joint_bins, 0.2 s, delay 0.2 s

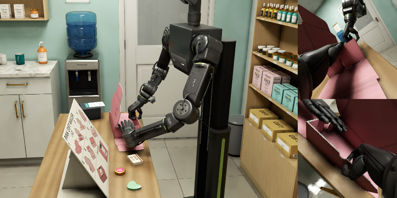R joints -3 40 -53 125 -12 -74 66, 318 -128 41, -3 0 -100, 100 -3 -3, 0, tips 16 27 90, 17 39 87, 6 38 53, -9 36 47, -18 35 43. L joints 26 23 -60 62 127 -60 -104, 378 1 13, -18 -59 -78, 0 80 -60, 22, tips 38 -90 62, 23 -121 81, 4 -129 86, -15 -122 82, -34 -104 71. Torso joints 889. Base. Camera 802 1561 768, -30 -90 -32, -95 31 1

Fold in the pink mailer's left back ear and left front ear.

128 128 128 128 128 128 128 0 128 128 128 128 128 128 128 128 128 128 128 128 128 128 128 128 128 128 128 128 128 128 91 128 128 128 128 128 128 128 128 128 128 128 128 128 129 129 128 128 128 128
